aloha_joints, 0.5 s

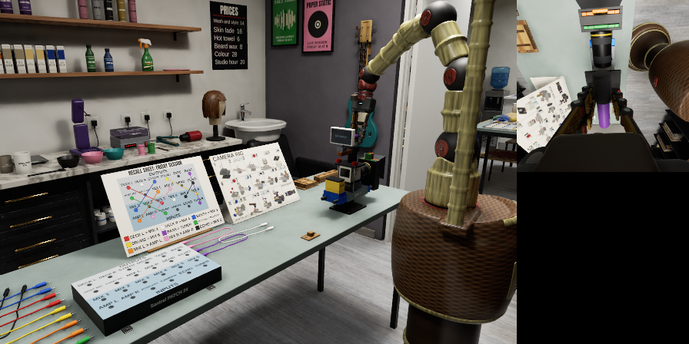R joints 33 2 24 97 15 64 57, 478 -208 318, 4 25 -97, -99 12 -1, 29. Torso joints 238. Base. Camera -240 1340 629, 61 -74 -27, -77 -64 -1
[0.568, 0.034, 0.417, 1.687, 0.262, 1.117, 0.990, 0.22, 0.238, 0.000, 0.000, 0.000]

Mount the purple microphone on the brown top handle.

[0.566, 0.045, 0.433, 1.695, 0.264, 1.087, 0.983, 0.14, 0.238, 0.000, 0.000, 0.000]
